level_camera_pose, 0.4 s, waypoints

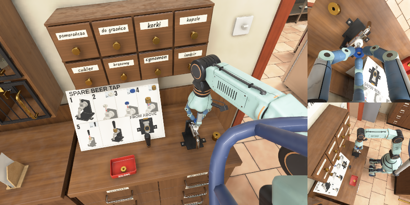R 145 571 477, 0 100 0, -91 0 -41, 19, tips 0 -17 146, 15 9 146, -15 9 146. Base. Camera 746, -4 69 72, 100 6 0
R536643369500600500409500459019t500500500i500500500m500500500 B500500500

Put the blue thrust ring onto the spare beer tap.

R537647370500600500409500459004t500503499i497498499m503498498
